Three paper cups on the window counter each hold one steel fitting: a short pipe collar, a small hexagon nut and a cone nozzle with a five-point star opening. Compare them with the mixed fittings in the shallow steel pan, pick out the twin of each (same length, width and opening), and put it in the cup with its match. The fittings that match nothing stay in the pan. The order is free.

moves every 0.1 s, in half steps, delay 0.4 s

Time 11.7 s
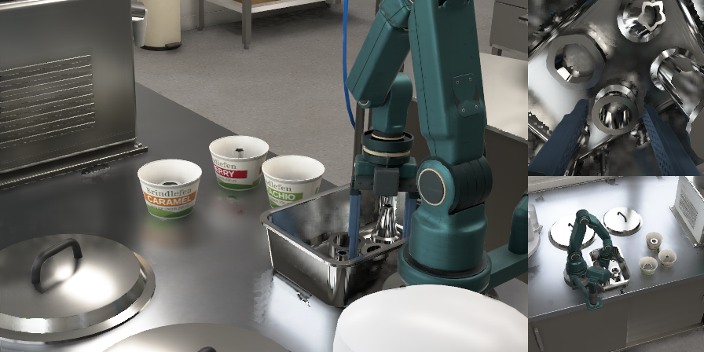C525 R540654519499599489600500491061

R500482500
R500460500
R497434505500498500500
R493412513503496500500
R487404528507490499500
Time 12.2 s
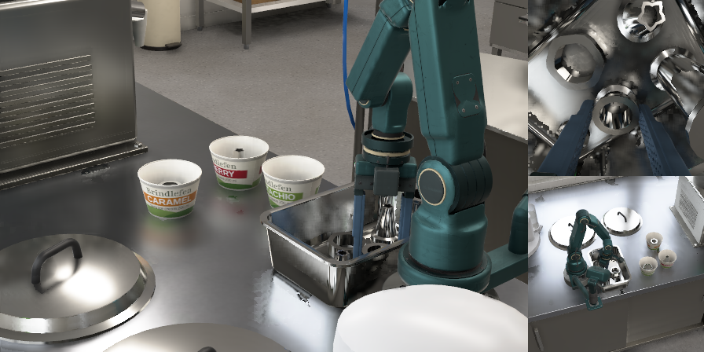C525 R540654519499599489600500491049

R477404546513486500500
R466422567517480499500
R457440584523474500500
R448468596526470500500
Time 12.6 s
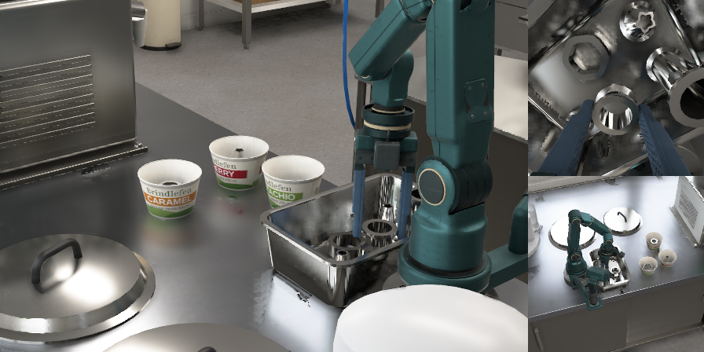C525 R540643520499599490600500493049

R446486603528468503500
R443502606529468505500
R441508607528466506500
R441512607529466508500
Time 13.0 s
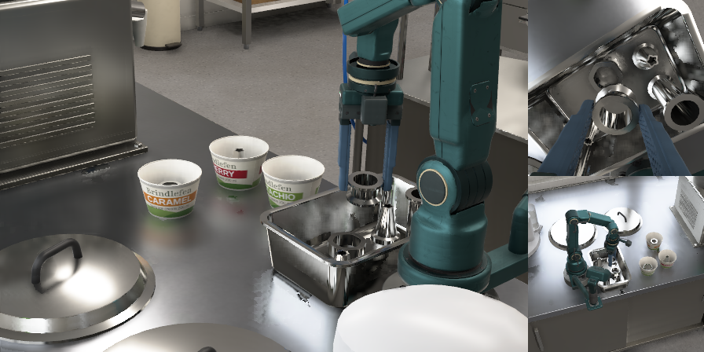C525 R534631532500600500600500505049

R442512604527468509500
R449510593525472509500
R456508577521476507500
R471506551515484506500
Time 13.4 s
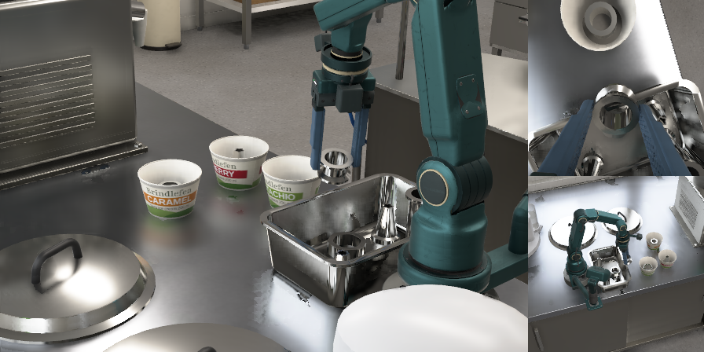C525 R525631549497599515597500523049

hold
R495500509
hold
hold
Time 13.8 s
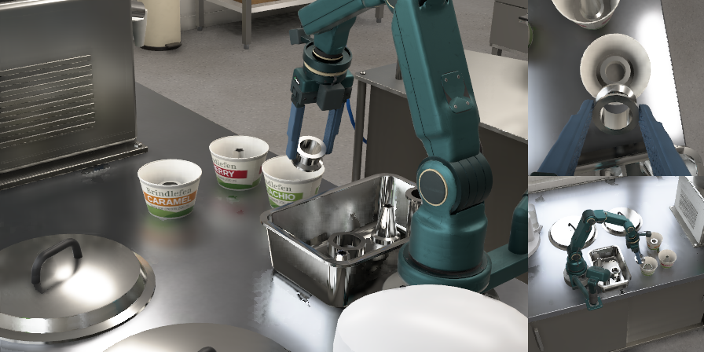C525 R516632563489596526592500539049

R494508512
R490520526
R486532534
R486540534
R490542526
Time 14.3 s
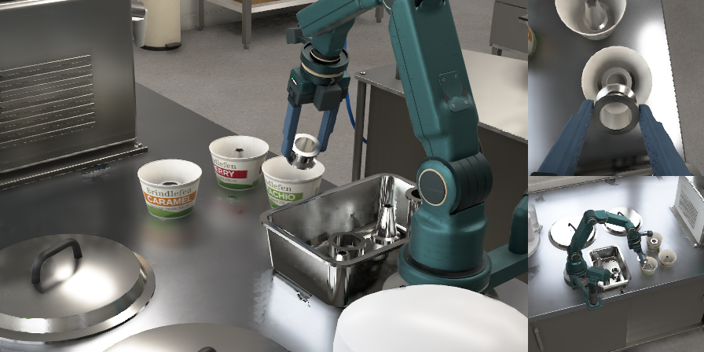C525 R515633565487595528591500541049

R494542518
R496534511
R498526504
R498516501
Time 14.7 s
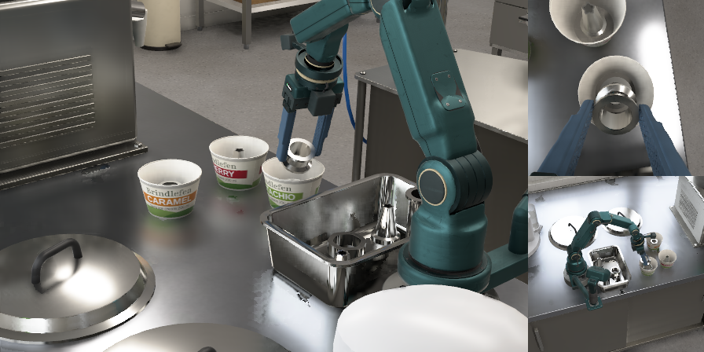C525 R513637570487595528591500540049

hold
hold
hold
R500500500500500500510
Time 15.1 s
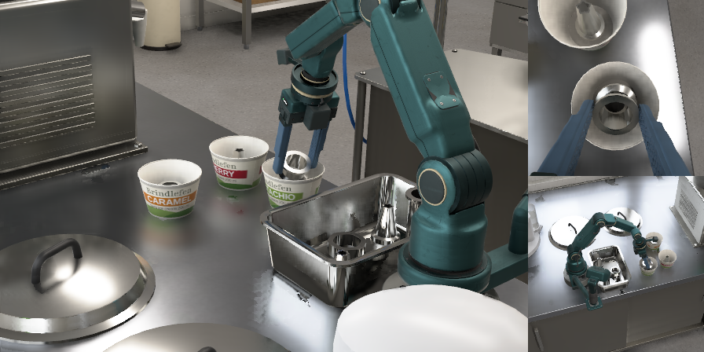C525 R512643572487595528591500541049

R500500500500500500508
hold
hold
R502496499
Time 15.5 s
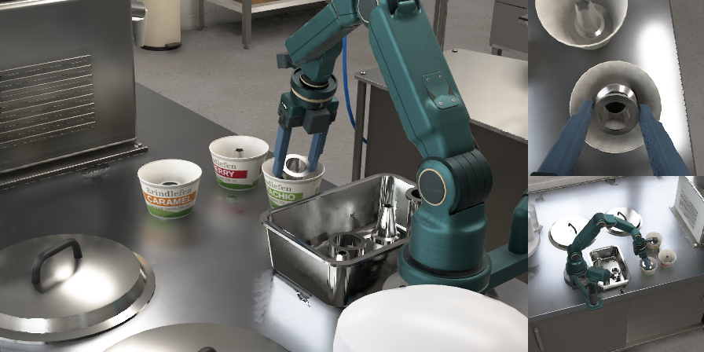C525 R512644572487595528591500541049

R503482495
R509466488499502498500
R523456477496506498500
R540456464495510497500
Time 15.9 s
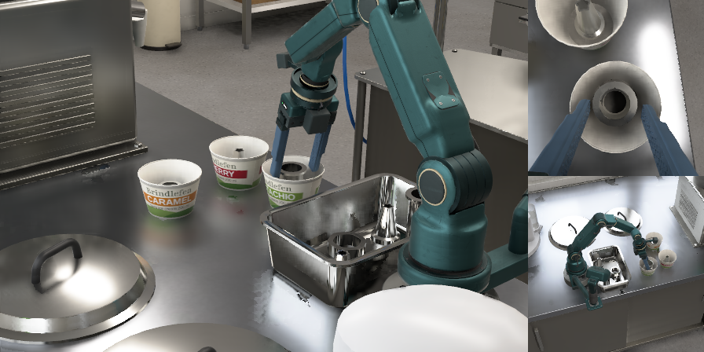C525 R512644572487595528591500541057

R562464446492518496500
R579474433489522496500
R589484423486526495500
R594490419484528495500
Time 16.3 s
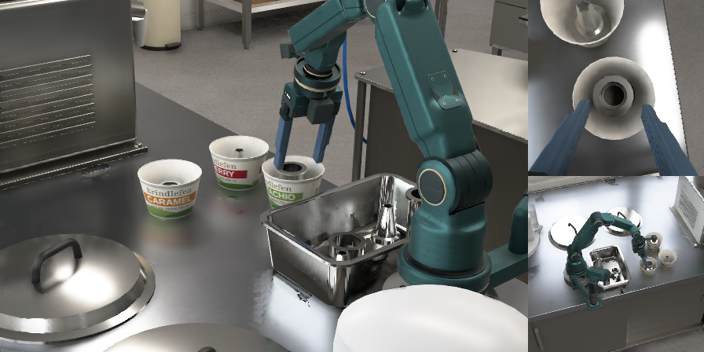C525 R514639570488595527592500539057

R596496418484528495500
R594500419485528497500
R583504428485524497500
R570506440488520497500
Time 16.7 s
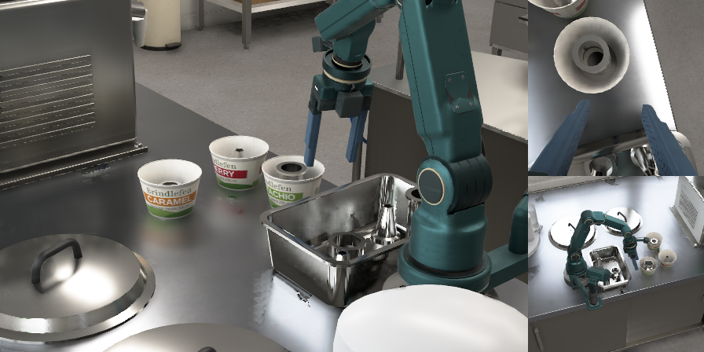C525 R527635559493597523596500527057

R544506463490514497500
R522504480
hold
R503500498
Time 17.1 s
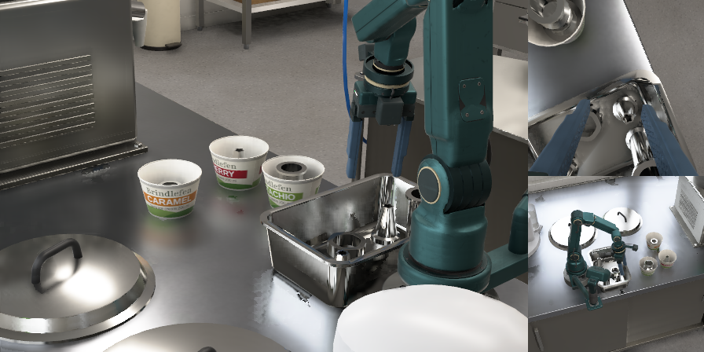C525 R542634546497599516599501512057

hold
hold
R500528500500500500488
R498556501
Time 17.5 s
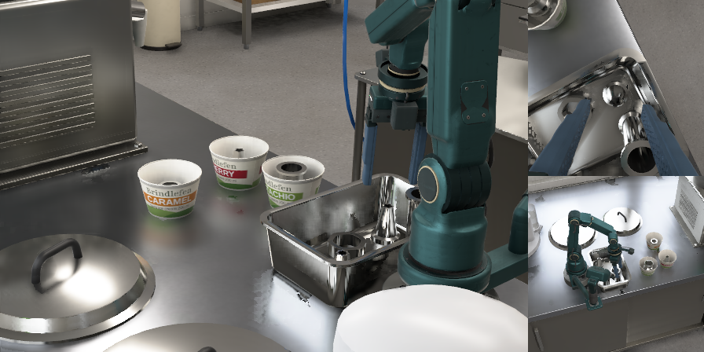C525 R546635543499599513600500508057

R500582500
R499588498
R499576498
R499558498
R500534500
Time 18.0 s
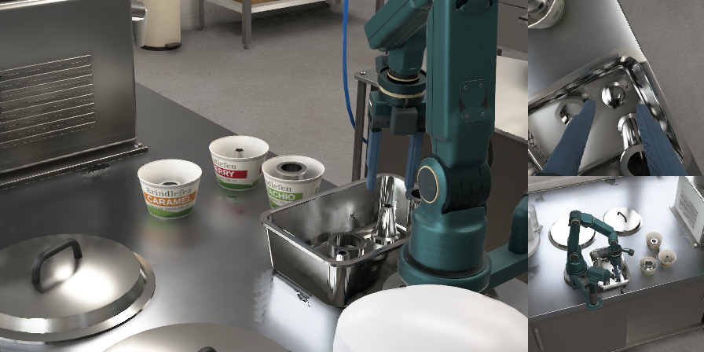C525 R546639543499599513600500508045

hold
hold
hold
hold
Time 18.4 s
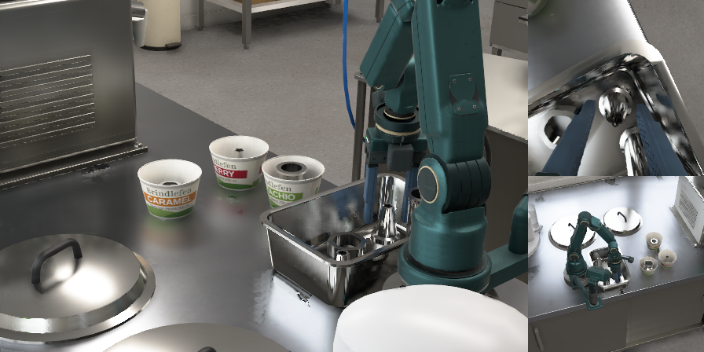C525 R546652543499599512600500508045

R500500500500500500460
R500500500500500500460
R500500500500500500490
R500500500500500500490
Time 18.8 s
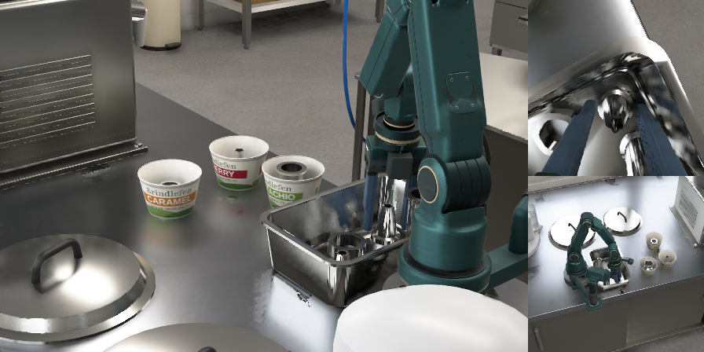C525 R546654543499599513600500508045

R500490500500500500490
R500470500
R498442501
R498412501
R491398507503498500500
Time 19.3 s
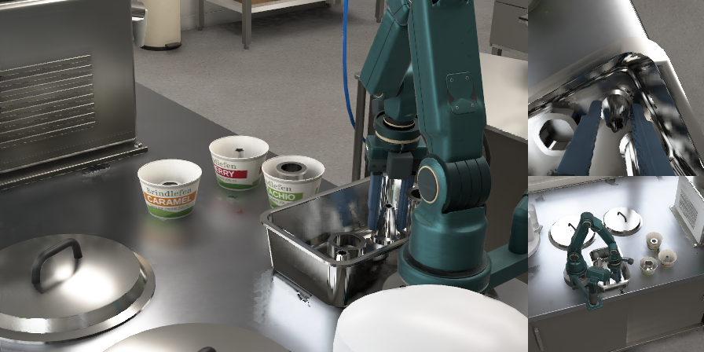C525 R546654543499599513600500508031

R476398518503496500500
R454414536506494501500
R432436556508490501500
R413462571514488502500
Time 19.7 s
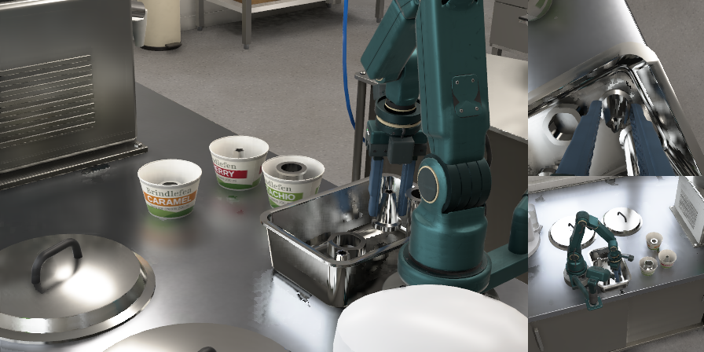C525 R546646543499599513600500508031

R403482581517486502500
R396496584518484504500
R394506588516484505500
R389510589518484506500
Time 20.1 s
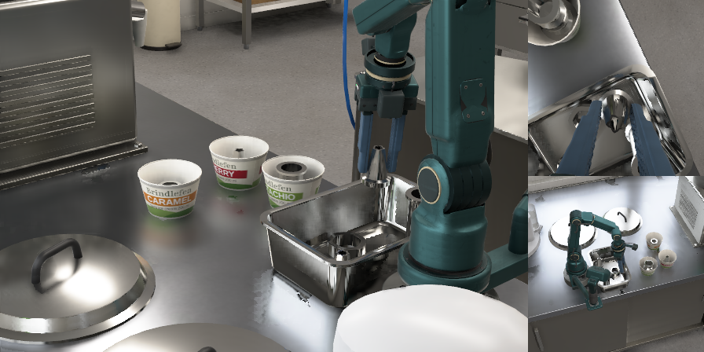C525 R540631548499599516599500511031

R391514591518484506500
R389514589518484506500
R391516588518484506500
R399514582518486506500
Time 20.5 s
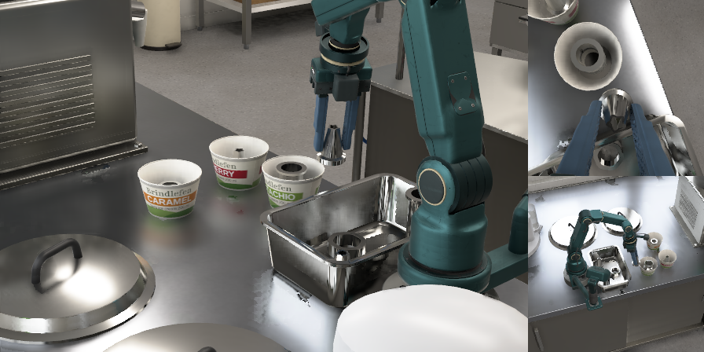C525 R523629561496597524598499519031

R411512572515488506500
R435508553511490504500
R462506532
hold
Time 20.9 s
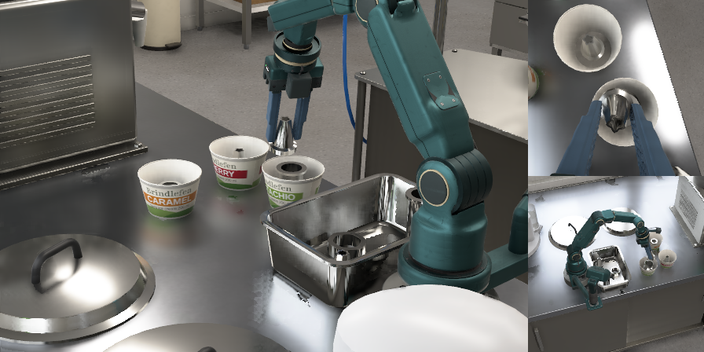C525 R505631576491594532596500528031

hold
R498500501501500502500
hold
hold
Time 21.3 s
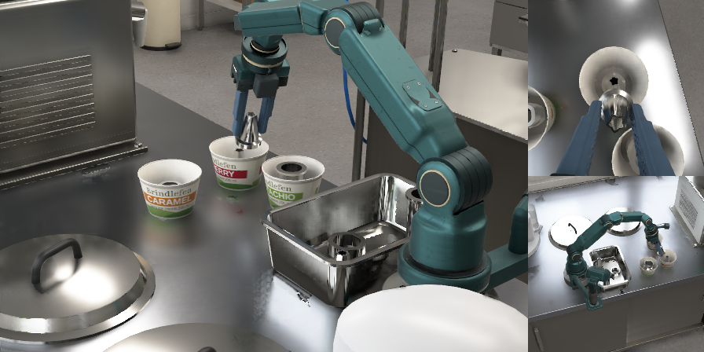C525 R493633585487592537594500533031

hold
R494512518500504500500
R487526533500506500500
R486542541500508500500
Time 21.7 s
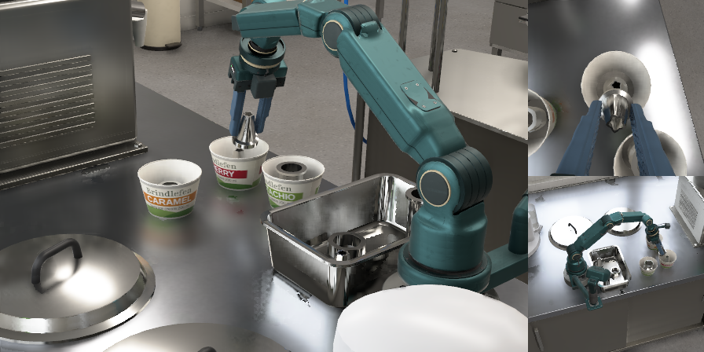C525 R492633586486591538594500534031

R487548538500508500500
R491546527
R494536515
R498522507
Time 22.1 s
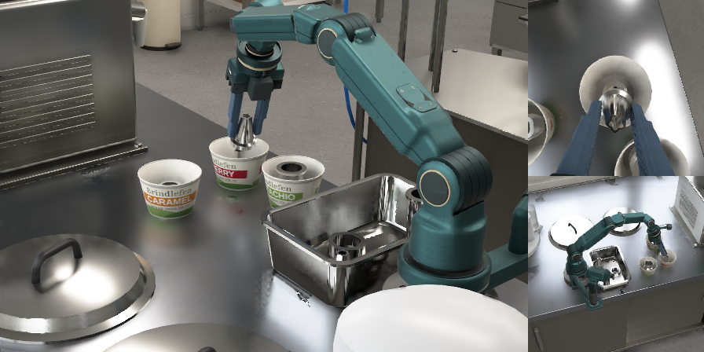C525 R491635589487592538595500532031

hold
hold
hold
hold
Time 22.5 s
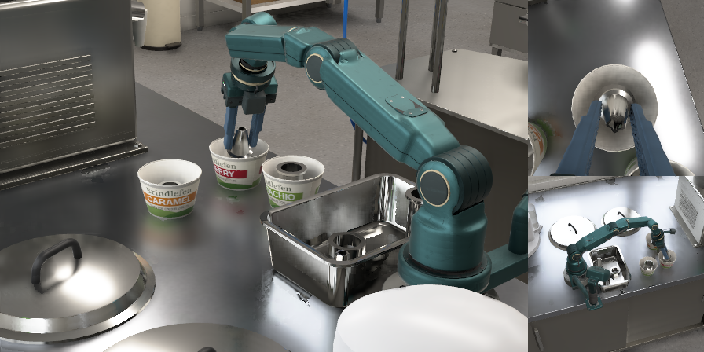C525 R490642593488592538596500529031

R500500500500500500513
hold
hold
hold
R501492494
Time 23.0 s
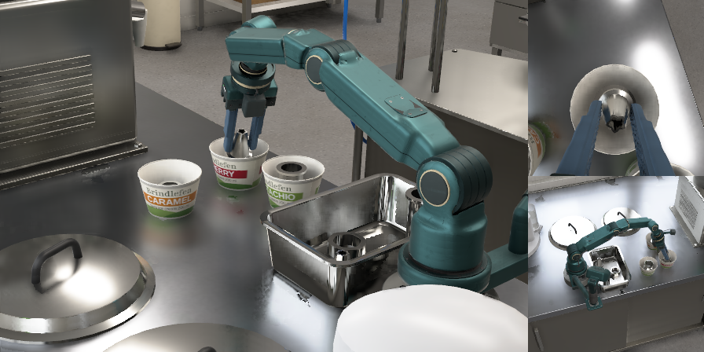C525 R490643594488592538596500529031

R502476486
R506456472
R513442455
R519432440
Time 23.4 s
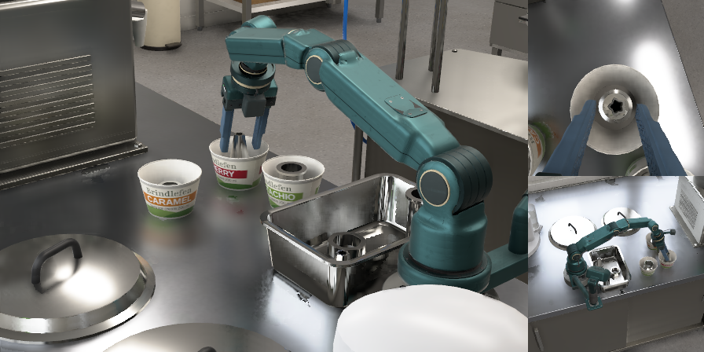C525 R490643594488592538596500529044

R523430426
R523434426
R521444433
R516458449
